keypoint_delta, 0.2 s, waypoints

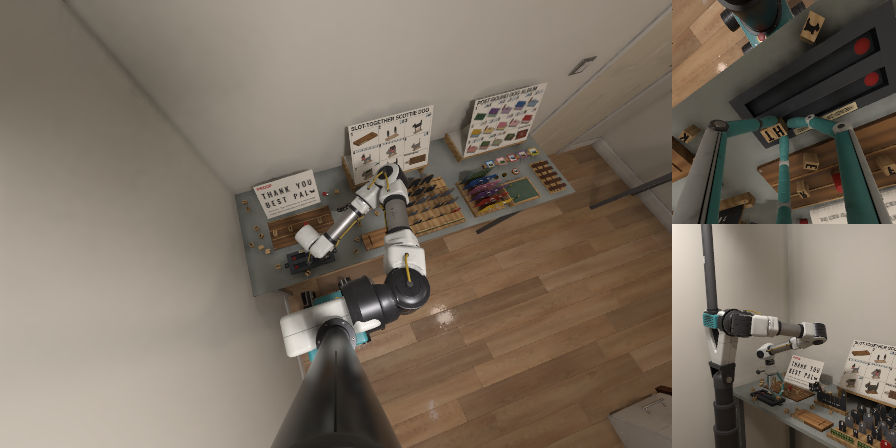R -82 1110 292, 9 99 10, -74 0 67, 20, tips 0 -18 199, 10 6 197, -16 10 199. Base. Camera 1140, 0 93 36, 100 0 0

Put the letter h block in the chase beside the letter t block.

R500499500489500510510500491t500501500i500500500m501498500
